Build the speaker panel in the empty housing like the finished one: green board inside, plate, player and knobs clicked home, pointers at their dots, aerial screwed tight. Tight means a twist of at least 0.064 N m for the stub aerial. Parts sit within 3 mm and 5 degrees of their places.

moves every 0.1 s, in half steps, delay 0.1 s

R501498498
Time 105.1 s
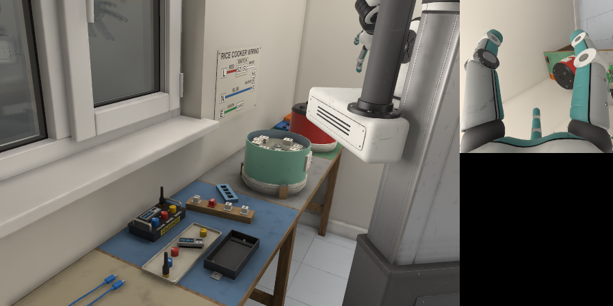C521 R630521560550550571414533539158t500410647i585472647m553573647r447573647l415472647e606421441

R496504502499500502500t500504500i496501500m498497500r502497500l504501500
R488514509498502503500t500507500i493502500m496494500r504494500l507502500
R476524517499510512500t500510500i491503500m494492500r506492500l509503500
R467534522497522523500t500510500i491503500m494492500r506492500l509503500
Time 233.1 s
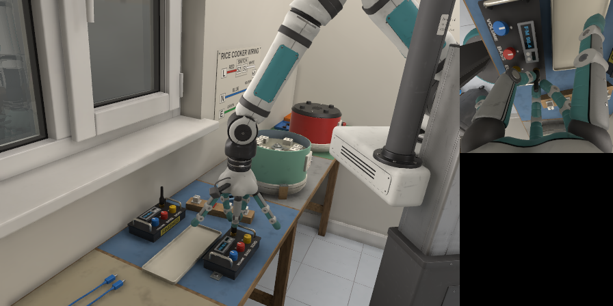C521 R511625449500600501479499598013t500485646i603466637m509512646r491512646l393465635e563474449

R503498500498392499500l496499497
R502500501500394500500l496499496
R502500501499394502500
R502498501500396500500i504499496l496499497
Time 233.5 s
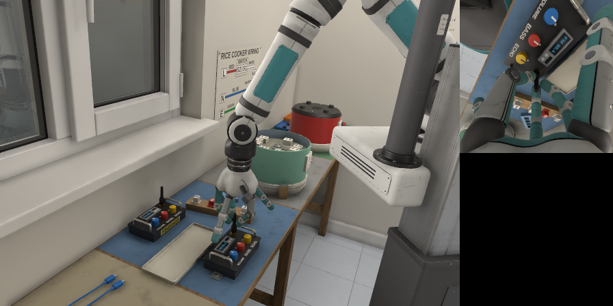C521 R511625449500600500415500552014t500485646i610464632m509512646r491512646l390464631e563474449

R502498501500398500500i503499497
R501498498500398500500i503499497
R503498500500398500500i503499497
R503498500500398500500
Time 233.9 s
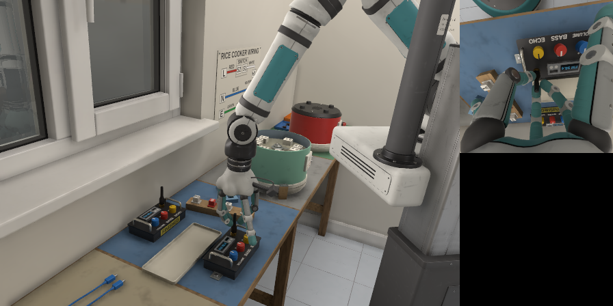C521 R511625449500600500402500478014t500485646i611464631m509512646r491512646l388464630e563474449

R502498501500398500500
R502498501500398500500
R502498501500398500500l498499498
R503498500500398500500
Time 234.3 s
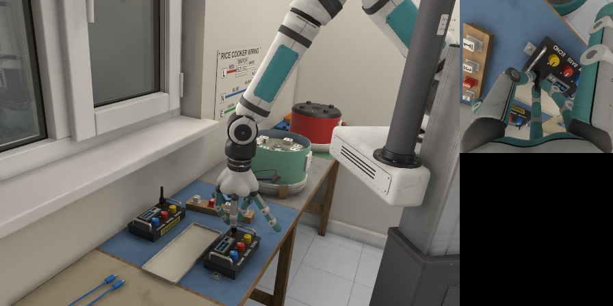C521 R511625450500600500454500411014t500485646i611464631m509512646r491512646l388464630e563474449

R501498498500398500500
R501500498500398500500
R502500501500398500500i502499498
R502498501500398500500t500503500m498497500r502497500
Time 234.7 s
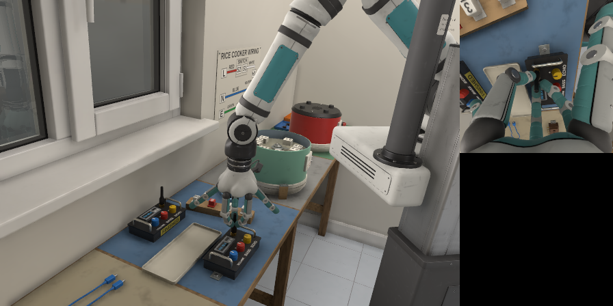C521 R511625449500600500519500402014t500485646i611464631m509512646r491512646l387463629e563474449

R502498501500398500500t500505500m497497500r503496500
R503498500500422500500i501500499m497496500r503496500l501500500
R503498500500462500500t500505500m497496500r503496500
Rt500502500m499499499r501499499
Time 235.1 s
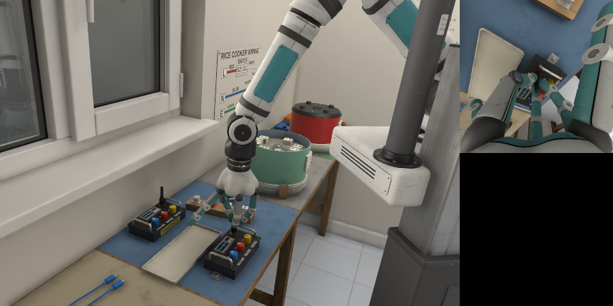C521 R511625449500600500568500427006t500489647i612464630m507509647r493509648l388464630e563474449

Rt500504497i500500499m497497497r503496497l500500501
Rt500508495i498501502m495494495r506494495l502501502
Rt500511493i495502505m494492494r507492493l506502505
R502498501499506502500i494502505l506502505
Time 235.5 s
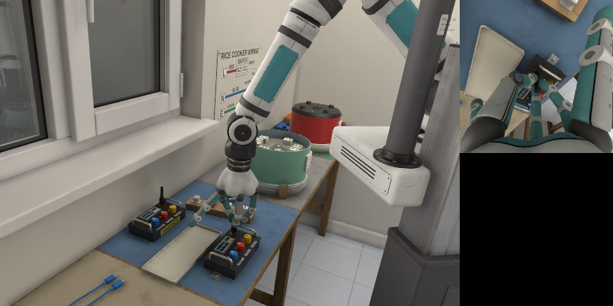C521 R511625449500600500568500427004t500490646i608465633m506508646r493508647l390464632e563474449

R502498501499540502500i493502505m494492494r507492493l506502505
R502498501500576500500i494502504r507492494l506502505
R503498500500592500500i494502504r507491494l506502504
R503496500500594500500i493502504l506502504
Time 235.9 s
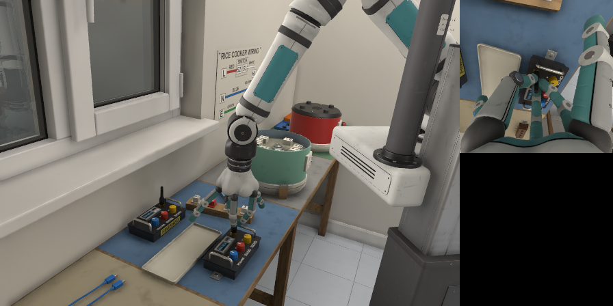C521 R511625449500600500527500404004t500491646i600468639m507508646r494509646l398467637e563474449

R502496501500596500500i493502504l506502504
R502498501500596500500i494502503r506491494l507502504
R502498501500596500500i495502503l507502504
R502496501500594500500i495501502m492493494l507502504
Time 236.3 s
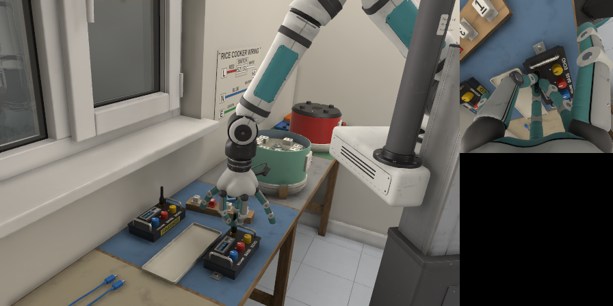C521 R511625449500600500457500410004t500491646i593470643m507508646r494509646l405469642e563474449

R502498501500594500500
R502498501500596500500
R502496501500596500500
R502496501500588500500
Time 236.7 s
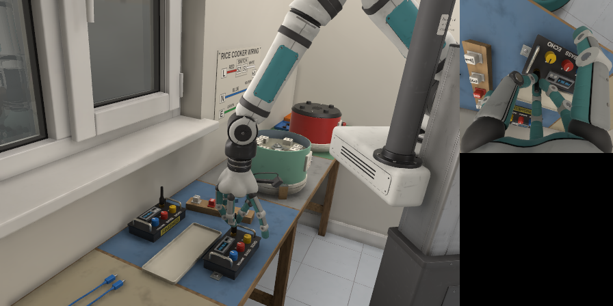C521 R511625449500600500408500460004t500491646i589471645m507508646r495509646l410470645e563474449

R502498501500556500500r504490494l501501500
hold
Rt500508495m490496496r501491496
Rt500507496m491498496r500492497
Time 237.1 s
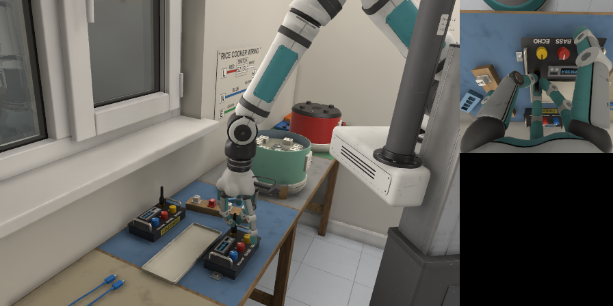C521 R511625449500600500401500484004t500490646i589471645m508507646r495509646l411471645e563474449

Rt500506497m494497497r501494497
Rt500502499m498499499r501498499
Rt500500499m500500499r501500500
Rt500499500r500501500
Rm500501500
R501502498t500499500m500501500r499501499
R501508498t500497500i502500499m501503500r498503500l499499499
R503514500t500492500i509497495m503507500r494506500l491497496
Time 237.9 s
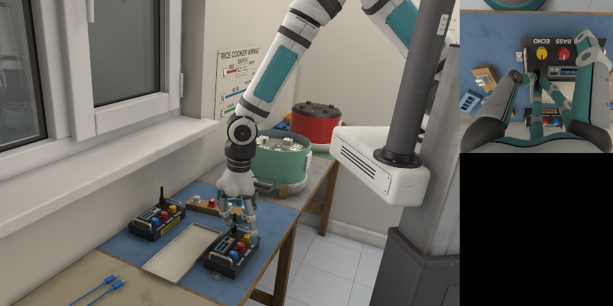C521 R511626449500600500401500484009t500488646i589471645m510509646r494511646l411471645e562474449

R502514501i516495491m502506500l485495491
R502510501i516495490m501505500r496503500l487496492
R502506501t500502500i515495489m498500500r500498500l484495488
Rt500505500m497497500r502496500
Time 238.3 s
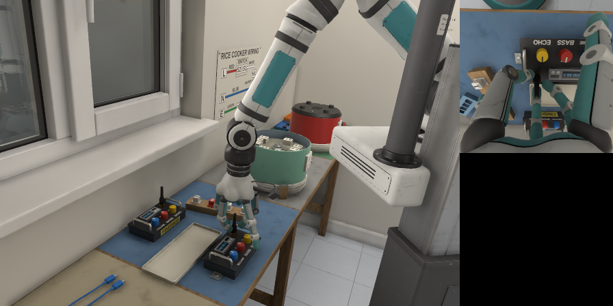C521 R511628449500600500401500484021t500481646i607465634m511515646r489515646l394466635e561476449

Rt500505500
Rt500505500m497497500r503496500
Rt500503499m498498499r501498499
Rt500510494i498501502m494493495r505493495l504501504
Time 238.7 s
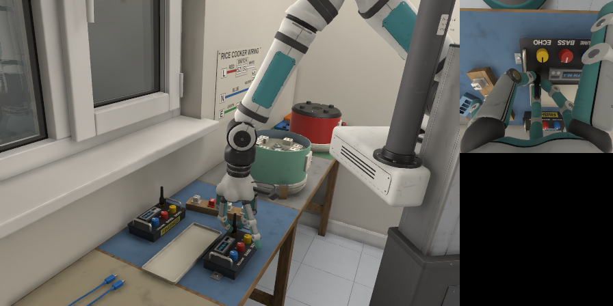C521 R511628449500600500401500484013t500486647i612463630m509512647r492512647l387464629e561476449

Rt500516489i495502505m491488491r508488491l506502505
Rt500516489i493503506m491487490r509488491l506502505
R501498498500506500500t500516489i493502506m490486490r509488491l506502505
R501498498500528500500t500516490i494502505l506502505
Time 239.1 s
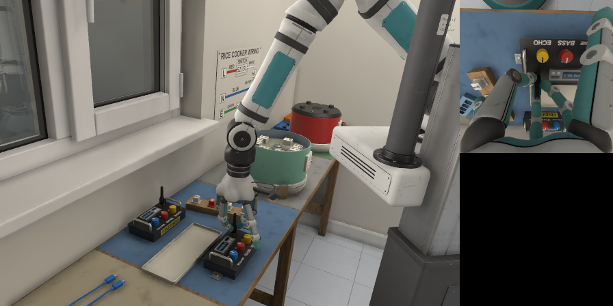C521 R511629449500600500401500488010t500488645i605466636m508511646r493511645l395466636e560476449

R503498500500550500500i494502505l506502505
R503498500500570500500t500518488m489485489r510486490l506502504
R501500498500580500500t500520486m487484487r510484488
R501500498500584500500t500523484m484482485r510482487
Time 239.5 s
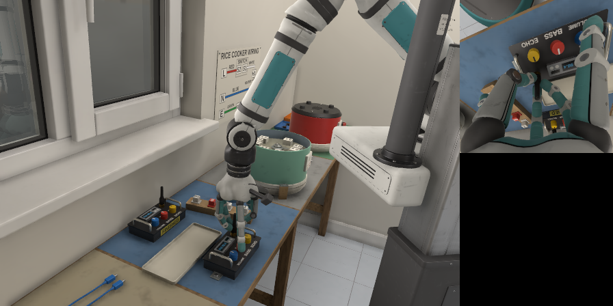C521 R511629450501600500405501533010t500488645i600468640m510510646r495511645l401468641e560476449

R501500498500586500500m483483485l504501502
R500500500502584501500m482484485l505502503
R498500499502578501500t500522485l505502503
R498500499499548502500m479486484r505481488l504501502
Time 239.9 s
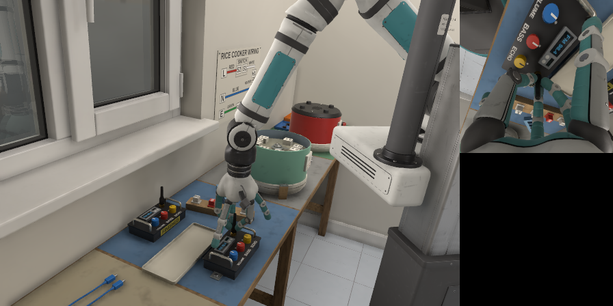C521 R512628449501600500441500581009t500489645i600468640m513507646r498512645l406470643e560476449

R497502500499518502500
Rt501520486m477488485r503479488l502501501
Rt501521485l502501501
R502498501500500500500t501521485l502501501
Rt502521485m476489484r502479488
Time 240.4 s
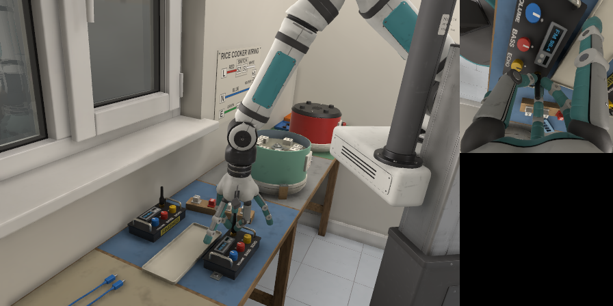C521 R512628449500600500448500585009t500490645i600468640m513507645r498512645l409471645e561476449

Rt502520485l502500500
Rt502520485m476489484
R502498501t502520486
Rt502520486r502479488
Rt502520486
Rt503520486
Rt502520486m479488485r504481488
R502502501t501510494m491493494r503491495
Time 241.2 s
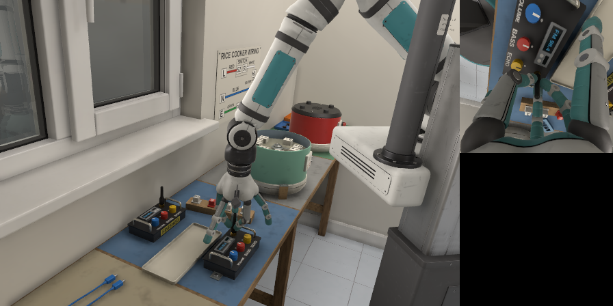C521 R512628449500600500448500585008t500489645i600468640m511508645r496511645l411471645e561476449

R500504500t500499500m501500500r501500500
R500504500500494500500r499500500
R500504500500480500500m500501500r499500500
R500494500500478500500t500500499m499501500r499501500
R500478500t500501500i502499499r499500500l497499499
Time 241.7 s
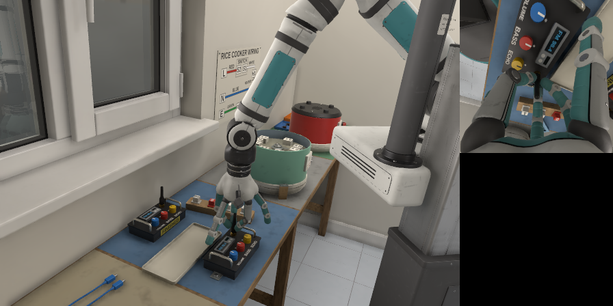C521 R511628449501600500439500579011t500487645i600468640m512509645r496512645l411471645e561476449

R502450501t500497500m501504500r497503500
R503418500t500492501i505498496m503507501r494506501l490497495
R507398501500500503500t500488501m505511501r491509501l485495491
R510390500499500507500t500487501i510497492m506512501r490510501l485495490
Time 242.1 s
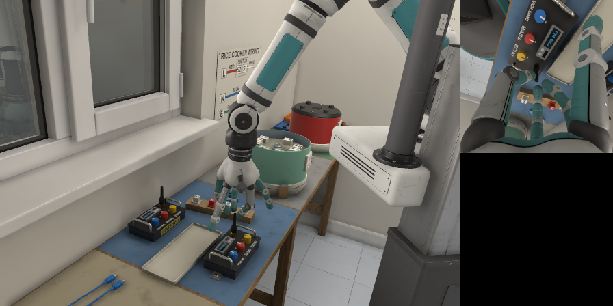C521 R512612449499600500438500579025t500480646i602467638m514515646r490517645l402468640e571466449

R513402500500500516500t500487501m506512501r490510501l488496491
R513422500502500527500t500488501i507498494m506511501r491510501l492498493
R514444498501500534500t500488500i504499496m507510500r492510501l495499495
R514458498500500536500t500489500i503499497m507510500r493509500l497499497
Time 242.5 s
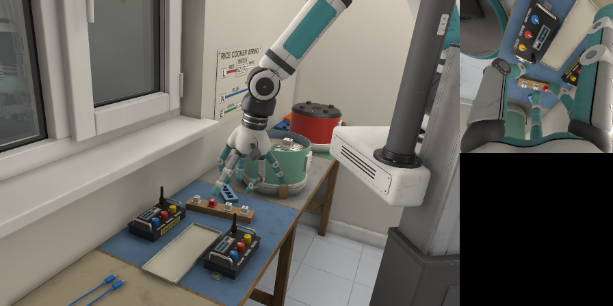C521 R514595449481598500439488579056t500464647i610464631m521529647r479529647l390464631e590454449

R514468501499500537500t500489500m507510500r493509500
R514472501500500538500t500492500i504499496r495507500l499500500
R517476501501500537500l499500500
R518482499501500531500
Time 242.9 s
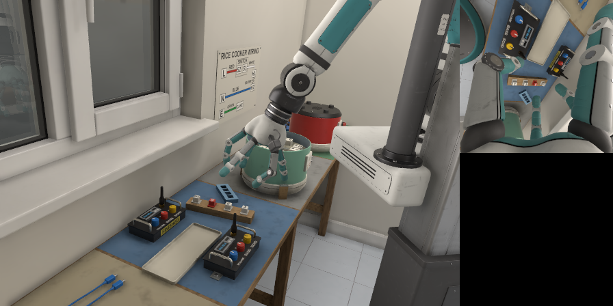C521 R516588449455589500445472579078t500452647i611464631m528538647r473538647l387463629e603449449

R516488500500500523500r499501500
R512494501502500514500
R507496501499500507500
R504498501
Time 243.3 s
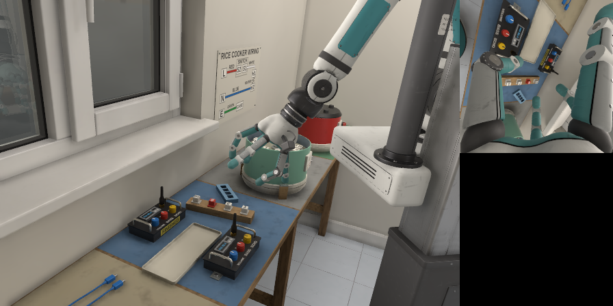C521 R518586449444583500449465579080t500452647i611464631m528539647r472539647l387463629e607448449

R503498502500500500500
hold
hold
hold
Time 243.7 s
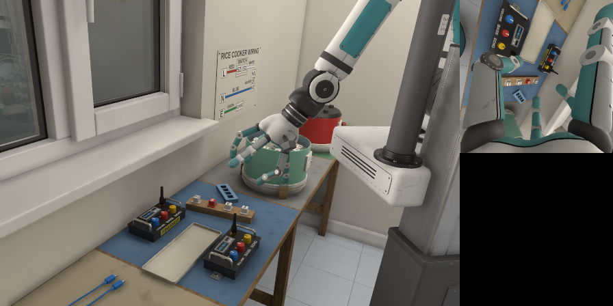C521 R518586449444583500449465579080t500452647i611464631m528539647r472539647l387463629e608448449

hold
hold
hold
hold
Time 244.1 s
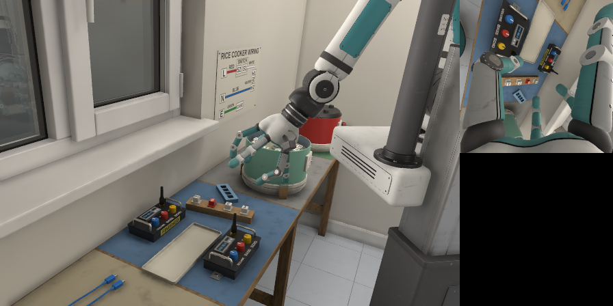C521 R518586449444583500449465579080t500452647i611464631m528539647r472539647l387463629e608448449

hold
hold
hold
hold
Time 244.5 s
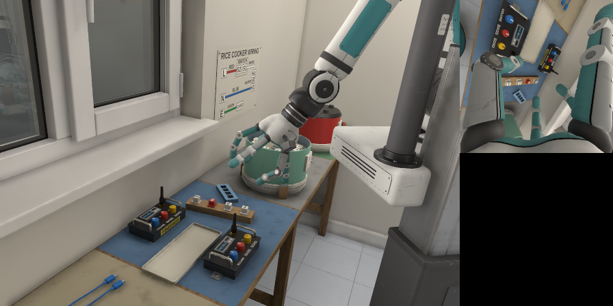C521 R518586449444583500449465579080t500452647i611464631m528539647r472539647l387463629e608448449

done
